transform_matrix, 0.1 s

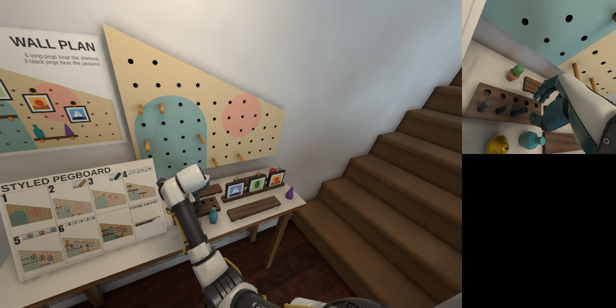R 585 -316 119, 0 -13 -99, 83 -55 7, 27, tips 15 26 124, 24 67 125, 6 67 125, -10 40 66, -22 39 59. Base. Head -40 26. Camera 124 -62 648, 63 -57 -52, -64 -77 8
matrix: 0.551 0.834 0.003 0.585 0.828 -0.546 -0.127 -0.316 -0.104 0.072 -0.992 0.119; gripper: 0.027; thumb: 0.015 0.026 0.124; index: 0.024 0.067 0.125; middle: 0.006 0.067 0.125; ring: -0.010 0.040 0.066; little: -0.022 0.039 0.059
base: 0.000 0.000 0.000
head: -0.695 0.458

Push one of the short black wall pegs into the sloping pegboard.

matrix: 0.668 0.744 -0.005 0.584 0.744 -0.667 -0.038 -0.310 -0.032 0.021 -0.999 0.115; gripper: 0.026; index: 0.024 0.068 0.125; middle: 0.006 0.068 0.125; ring: -0.010 0.041 0.065; little: -0.021 0.039 0.059
